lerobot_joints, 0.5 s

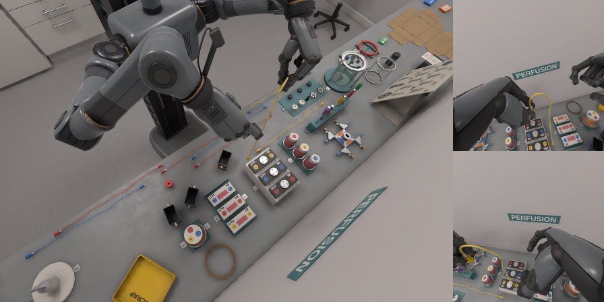R joints 81 66 -30 102 88 -89 84, 590 -128 1354, 1 61 -79, 96 -22 -16, 25, tips 17 18 108, 26 75 109, 6 44 75, -13 40 66. L joints 96 52 -43 97 82 -89 74, 588 17 1368, 1 -41 -91, -100 0 -1, 0, tips 18 -41 123, 25 -60 127, 6 -33 115, -14 -43 56. Torso joints 663. Base. Camera 730 -364 1780, -24 32 -92, 71 70 6
{"right_j1.pos": 80.8, "right_j2.pos": 65.7, "right_j3.pos": -29.9, "right_j4.pos": 102.4, "right_j5.pos": 88.2, "right_j6.pos": -89.4, "right_j7.pos": 83.6, "right_grip.pos": 26, "right_thumb_x.pos": 17.4, "right_thumb_y.pos": 18.2, "right_thumb_z.pos": 107.9, "right_index_x.pos": 26.5, "right_index_y.pos": 74.5, "right_index_z.pos": 109.1, "right_middle_x.pos": 5.6, "right_middle_y.pos": 43.9, "right_middle_z.pos": 75.0, "right_ring_x.pos": -13.1, "right_ring_y.pos": 40.0, "right_ring_z.pos": 66.2, "left_j1.pos": 96.2, "left_j2.pos": 52.5, "left_j3.pos": -43.0, "left_j4.pos": 96.5, "left_j5.pos": 81.7, "left_j6.pos": -89.3, "left_j7.pos": 74.2, "left_grip.pos": 0, "left_thumb_x.pos": 17.7, "left_thumb_y.pos": -40.6, "left_thumb_z.pos": 122.9, "left_index_x.pos": 24.6, "left_index_y.pos": -60.3, "left_index_z.pos": 127.4, "left_middle_x.pos": 5.6, "left_middle_y.pos": -33.1, "left_middle_z.pos": 114.6, "left_ring_x.pos": -13.6, "left_ring_y.pos": -43.2, "left_ring_z.pos": 56.3, "t1.pos": 662.9, "forward.pos": 0.0, "left.pos": 0.0, "turn_left.pos": 0.0}

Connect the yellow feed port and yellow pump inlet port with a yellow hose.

{"right_j1.pos": 80.8, "right_j2.pos": 65.8, "right_j3.pos": -29.9, "right_j4.pos": 102.4, "right_j5.pos": 88.2, "right_j6.pos": -89.4, "right_j7.pos": 83.6, "right_grip.pos": 71, "right_thumb_x.pos": 16.3, "right_thumb_y.pos": -8.0, "right_thumb_z.pos": 123.1, "right_index_x.pos": 28.6, "right_index_y.pos": 99.7, "right_index_z.pos": 124.7, "right_middle_x.pos": 5.6, "right_middle_y.pos": 80.8, "right_middle_z.pos": 121.9, "right_ring_x.pos": -13.4, "right_ring_y.pos": 39.9, "right_ring_z.pos": 66.4, "left_j1.pos": 96.2, "left_j2.pos": 52.5, "left_j3.pos": -43.1, "left_j4.pos": 96.5, "left_j5.pos": 81.7, "left_j6.pos": -89.3, "left_j7.pos": 74.2, "left_grip.pos": 0, "left_thumb_x.pos": 27.8, "left_thumb_y.pos": -84.6, "left_thumb_z.pos": 94.9, "left_index_x.pos": 21.5, "left_index_y.pos": -16.4, "left_index_z.pos": 104.2, "left_middle_x.pos": 5.6, "left_middle_y.pos": -28.1, "left_middle_z.pos": 110.6, "left_ring_x.pos": -13.5, "left_ring_y.pos": -43.3, "left_ring_z.pos": 56.3, "t1.pos": 662.9, "forward.pos": 0.0, "left.pos": 0.0, "turn_left.pos": 0.0}
